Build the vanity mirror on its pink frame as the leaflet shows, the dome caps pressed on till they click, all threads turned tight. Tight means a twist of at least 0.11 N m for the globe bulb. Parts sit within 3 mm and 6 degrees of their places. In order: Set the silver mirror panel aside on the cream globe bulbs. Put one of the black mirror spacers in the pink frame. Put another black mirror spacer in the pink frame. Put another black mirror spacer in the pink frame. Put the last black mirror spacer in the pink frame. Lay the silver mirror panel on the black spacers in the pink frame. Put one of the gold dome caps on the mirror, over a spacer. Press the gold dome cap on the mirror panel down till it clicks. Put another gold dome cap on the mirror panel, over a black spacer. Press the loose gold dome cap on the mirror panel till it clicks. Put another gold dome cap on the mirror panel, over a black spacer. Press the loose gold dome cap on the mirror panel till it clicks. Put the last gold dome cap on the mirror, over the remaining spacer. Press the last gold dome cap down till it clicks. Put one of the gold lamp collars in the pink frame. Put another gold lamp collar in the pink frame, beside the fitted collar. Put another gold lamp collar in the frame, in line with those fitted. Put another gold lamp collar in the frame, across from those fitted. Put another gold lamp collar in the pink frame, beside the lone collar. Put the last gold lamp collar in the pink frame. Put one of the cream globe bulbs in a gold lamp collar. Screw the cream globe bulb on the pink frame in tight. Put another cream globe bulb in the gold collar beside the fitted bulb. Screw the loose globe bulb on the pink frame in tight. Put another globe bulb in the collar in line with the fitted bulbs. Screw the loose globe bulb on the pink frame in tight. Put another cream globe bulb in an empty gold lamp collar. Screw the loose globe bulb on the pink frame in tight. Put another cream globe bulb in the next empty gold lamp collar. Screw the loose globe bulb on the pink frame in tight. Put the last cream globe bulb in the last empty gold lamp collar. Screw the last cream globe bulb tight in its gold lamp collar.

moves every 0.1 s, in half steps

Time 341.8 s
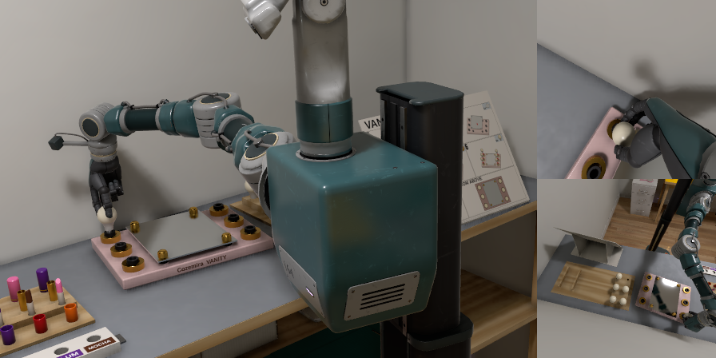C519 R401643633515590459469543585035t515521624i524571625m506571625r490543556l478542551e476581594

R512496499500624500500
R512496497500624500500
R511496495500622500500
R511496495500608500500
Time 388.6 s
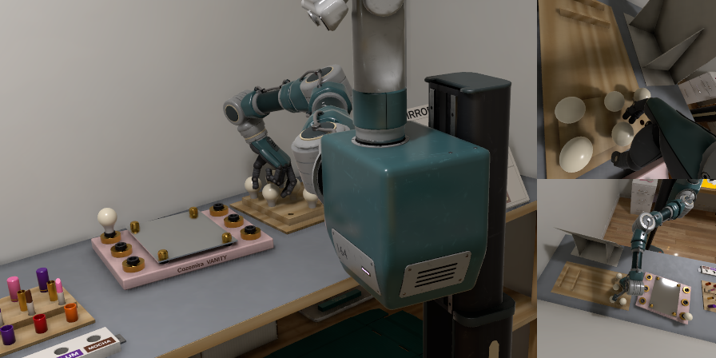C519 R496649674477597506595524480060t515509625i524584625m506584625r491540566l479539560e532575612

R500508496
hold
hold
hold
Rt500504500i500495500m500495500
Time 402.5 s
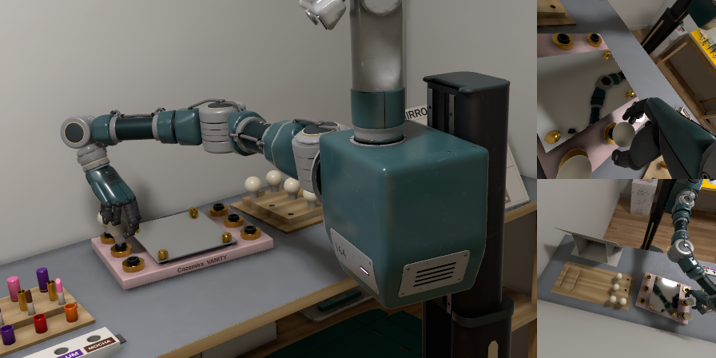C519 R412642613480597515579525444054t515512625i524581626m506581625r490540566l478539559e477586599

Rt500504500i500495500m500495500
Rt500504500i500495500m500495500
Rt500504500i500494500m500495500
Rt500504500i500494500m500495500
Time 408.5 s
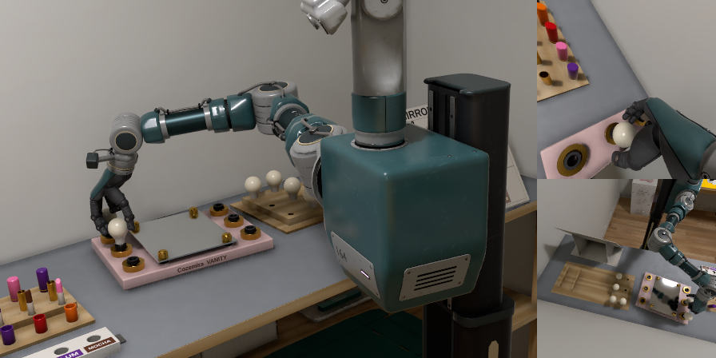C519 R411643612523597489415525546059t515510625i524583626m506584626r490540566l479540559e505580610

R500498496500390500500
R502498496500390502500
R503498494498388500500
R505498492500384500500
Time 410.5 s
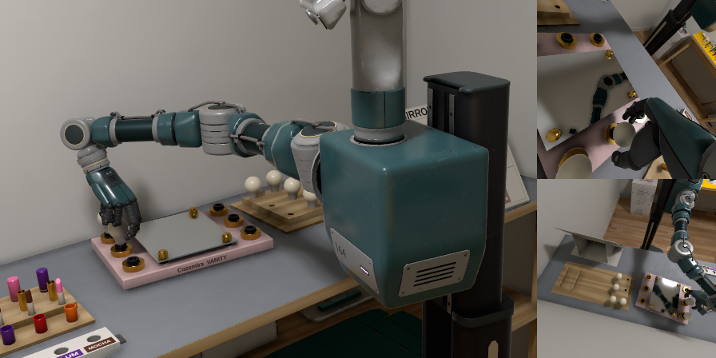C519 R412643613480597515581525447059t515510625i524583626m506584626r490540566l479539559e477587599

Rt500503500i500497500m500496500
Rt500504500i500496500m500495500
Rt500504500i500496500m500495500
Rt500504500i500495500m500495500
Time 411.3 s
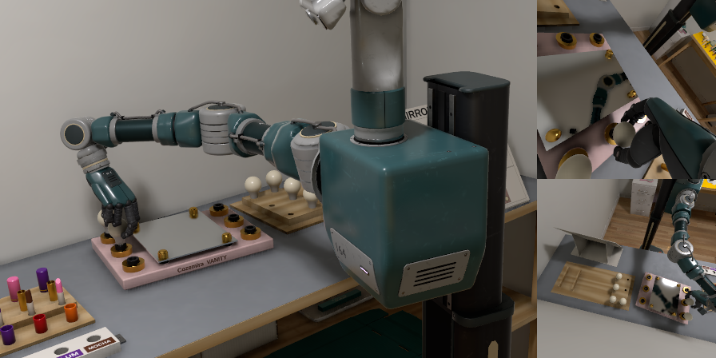C519 R412643613480597515581525446040t515518625i524573626m506573626r490540566l479539559e477587599

Ri499498499
Rt500501499i499496499m500498499
Rt501508498i499493498m500493498r500500499l500500499
Rt501515497i499488498m500490497r500500497l500500497
R502496498500508500500t502520496i499486497m500488497
R502496496500528500500r500500497
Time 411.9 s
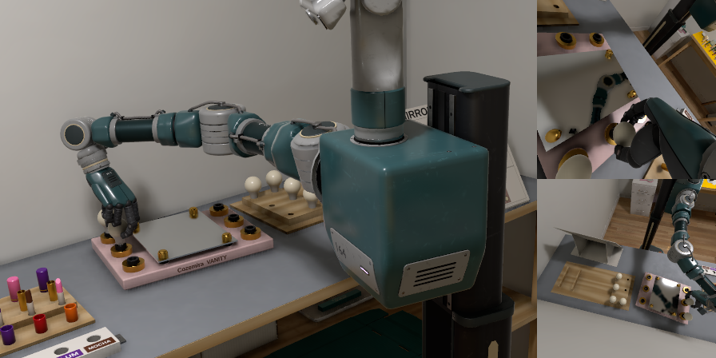C519 R412643613480597515581525446036t515520624i524571626m506572625r490540564l479540557e477587598

R500498496500554502500i498487497r500500497l501501498
R498498496500586502500l501501498
R498498496500608500500r500500497l501501498
R496498496500620500500r500500497l500500498
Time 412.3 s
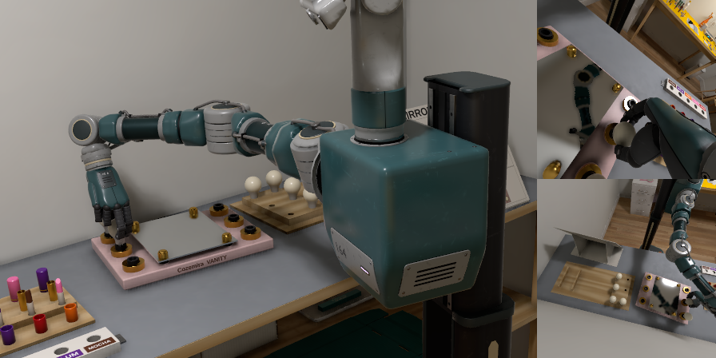C519 R412643613488597522549525417036t515521624i524571626m506572626r490540561l479540555e480587600

R496498498500624502500
R496496500500624502500r500501497l500500498
R498496500500622502500
R498498502500622502500
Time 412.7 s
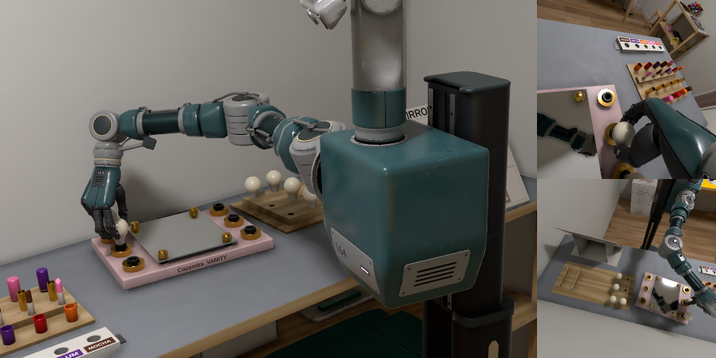C519 R411644612512597523460526412036t516520624i524571626m506571626r490541557l479541552e491584606

R498498502502622502500m500491497r499501499l500501499
R498498502500618500500e549488517
R500498504500614502500
R500498504500610502500t501520495r500502499
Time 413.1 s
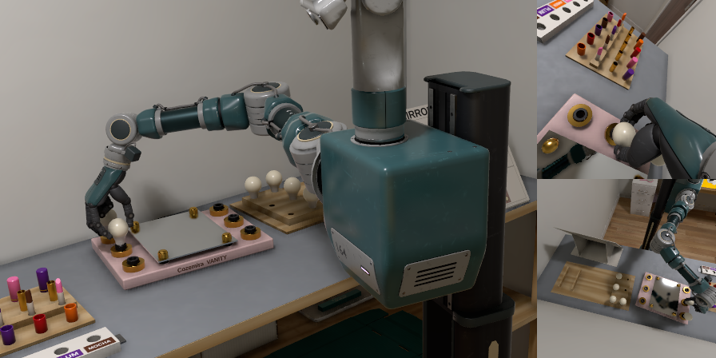C519 R411644612524597510412526461036t515520624i524570626m506571625r490542556l478541551e502580610

R502498502500608500500
R502498502500610500500
R504498502500612500500
R504496502500614502500
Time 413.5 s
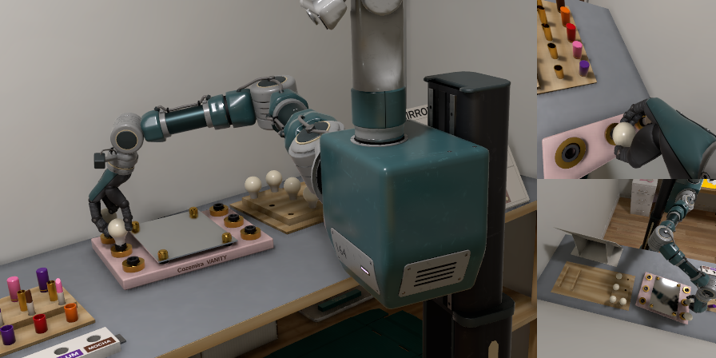C519 R411644612523597489412525541036t515520624i524570626m506571625r490543556l478542551e504577610

R506496503500618500500
R506496503502622500500
R506498501502624500500
R506498501500624500500
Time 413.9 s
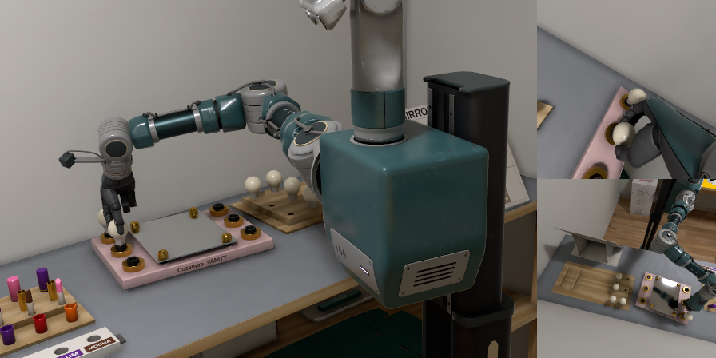C519 R411644612507597477472524593036t514520624i524570626m506571625r490543556l478542551e499580609

R508496499500624500500
R508496499500624500500
R506498497500624500500
R507496495500614500500
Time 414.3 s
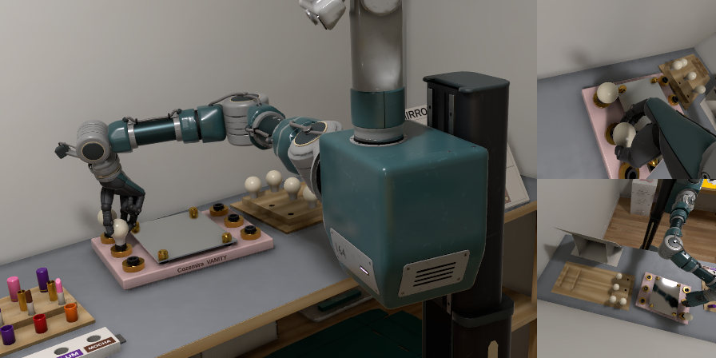C519 R411644613487597480552524582036t513520624i524570626m506571625r490543556l478542551e488585605

R507496495500598500500
R504496496500568500500t505520495i498489497
R504496496500534500500
hold
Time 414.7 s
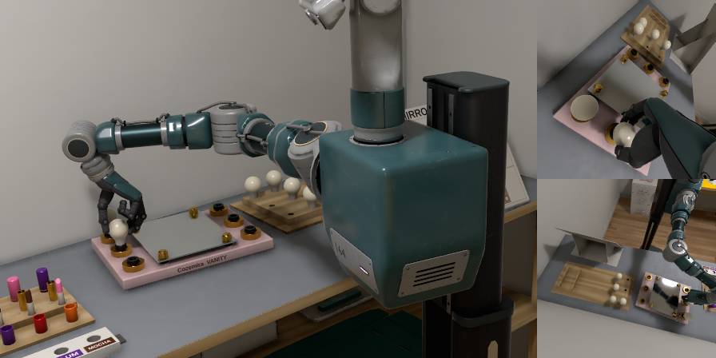C519 R412644613479597489585524547036t515520624i524571626m506572626r490543556l478542551e483588602

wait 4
R502494500
hold
hold
Rt501510499i499494499m500495499
Rt500499500i500499500m500499500
R502496500500498500500i500501500m500501500
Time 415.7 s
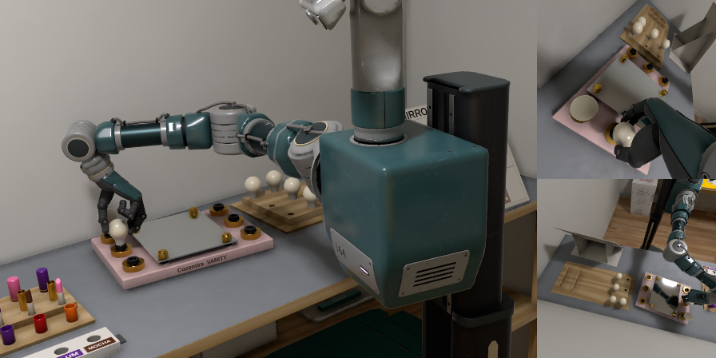C519 R412644613479597489585524547037t515520624i524572626m506572626r490543556l478542551e483588602

R502496500500494500500t500499500i500501500m500501500
R502496500500482500500t501499500i500502500m500502500
R502498500500466500500t501498500i500503500m500502500
R502498500500432500500t500492500i500510499m500508499r500498504l500499501
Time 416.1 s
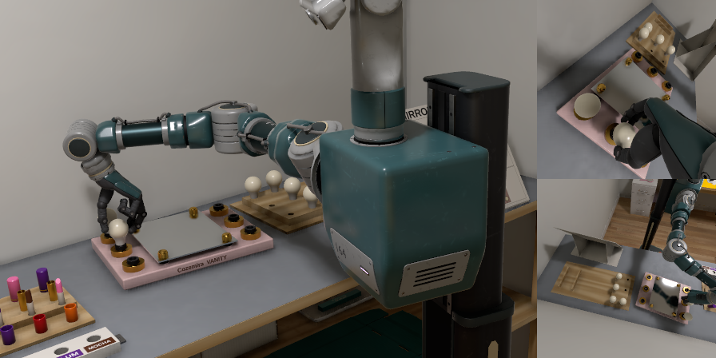C519 R411643613480597486579524557042t515518624i524574626m506575626r490543556l478542551e484588602

R500500500500400500500t500491500i500510499m501511498l501498505
R500498502500384500500t500494500i500507500m500507499r500498507l500499504
R500498500500380500500t500498500r500500504l500499503
R498498498500380500500r500500504l500500502e550474521
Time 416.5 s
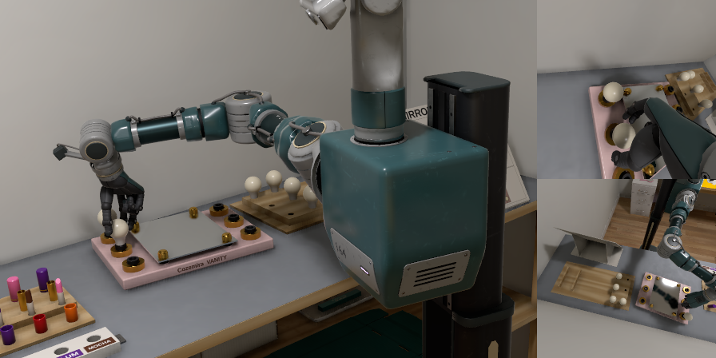C519 R411644613496597476519524595059t515510624i524584626m506584625r490541562l478540555e492583606

R498498496500380500500r500500502
R498498496498380500500r500500502l500500502e545482514
R498498496498380500500r500500502
R498498496498382502500l500500502
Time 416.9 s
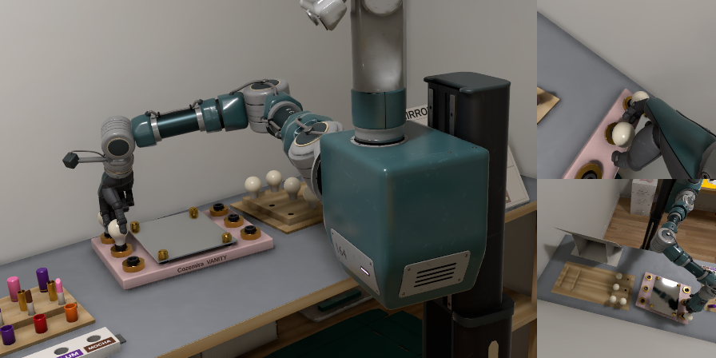C519 R411644612516597480442525577059t515510624i524584626m506584625r490541565l478540558e502578609

R500498496500386502500r500499501
R500498496500388502500r500499501l501500501
R501498494500390500500
R501498494500390500500
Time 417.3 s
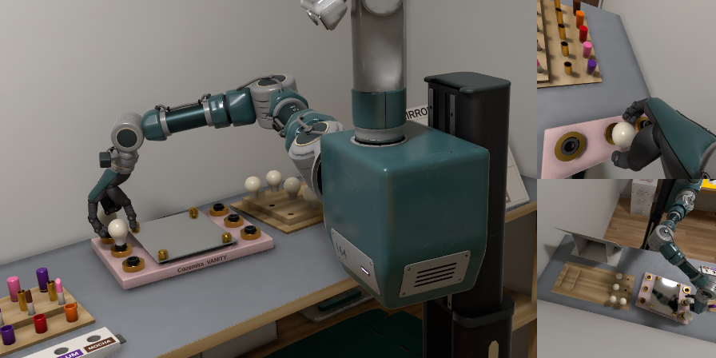C519 R412644612526597497404526513059t515510624i524584626m506584625r490540566l479540559e504577610

R503498494500390502500l500499501
R503498494500388502500
R505498494500384500500
R505498494500380500500
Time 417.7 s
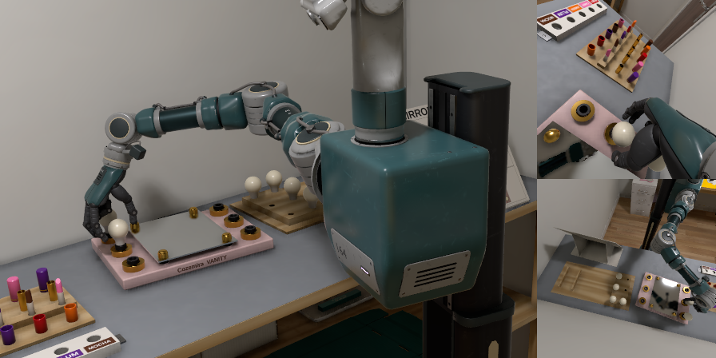C519 R411644612521597515422526442059t515510624i524584626m506584625r490540566l478539560e499581609

R507498495500380500500
R507498495500380500500
R508498497500378500500
R508500499500378500500e435518470
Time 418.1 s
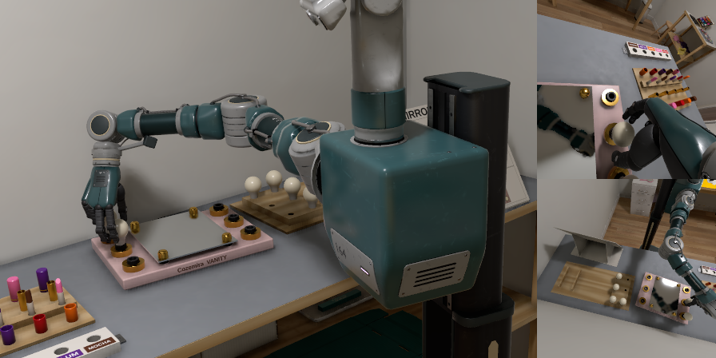C519 R411643612505597525481525405059t515510624i524584626m506584625r490540566l478539560e487586604

R508500501502380500500e441510470
R506496501502388500500
R508498501502404498500
R506498501500432498500
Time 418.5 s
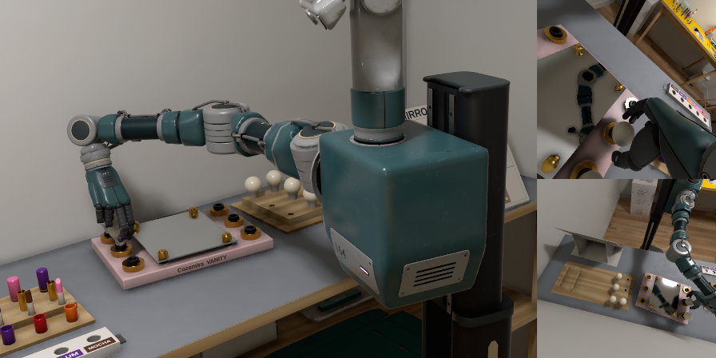C519 R411643612484597520561525425059t515510624i524584626m506584625r490540566l478539560e479587599

hold
R504498498502492500500
R504500498502500500500
hold
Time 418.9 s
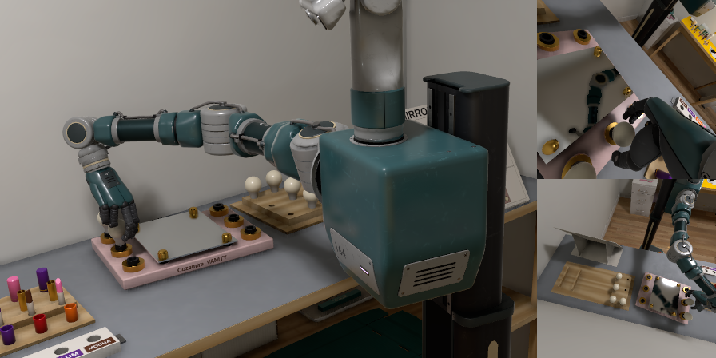C519 R412643613482597518571525435059t515510624i524584626m506584625r490540566l478539560e478587599

R502498498
Rt500503500i499498499m500498500
Rt500505500i499496499m500495500
Rt500505500i500495500
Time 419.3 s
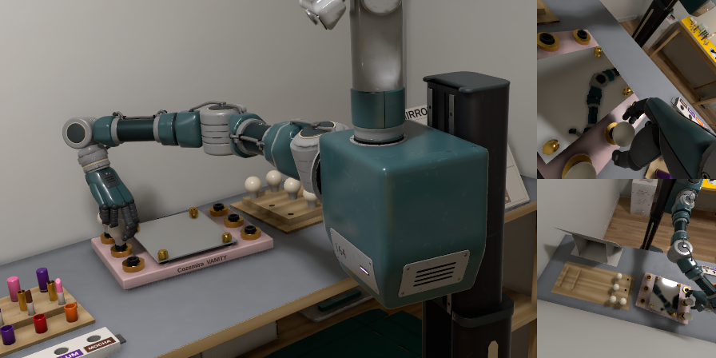C519 R412643613483597518571525435054t515512624i524582625m506582625r490540566l478539560e478587599

Rt500504500i500495500m500495500
Rt500504500i500495500m500495500
Rt500504500i500495500m500495500
Rt500504500i500496500m500495500
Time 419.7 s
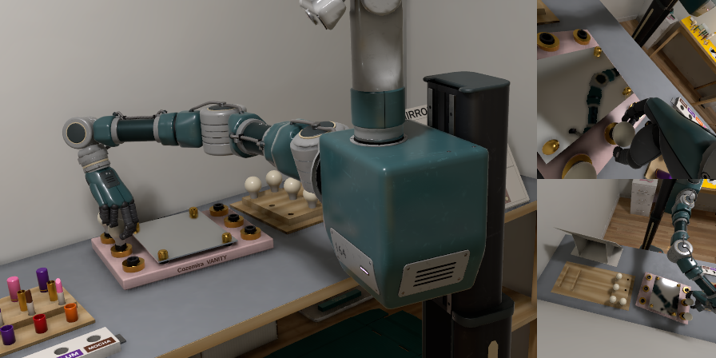C519 R412643613482597518571525435043t515517624i524576625m506576625r490540566l478539560e478587599

Rt500504500i500499500m500495500
Rt500504500i500501500m500501500
Rt500503500i500498500m500498500
Rt501512498i499493499m500494498r500500498l501501498
Rt502520495i499488498m500488496r500500497
R502500498500504500500t502523494i499488498m500487496l501500497
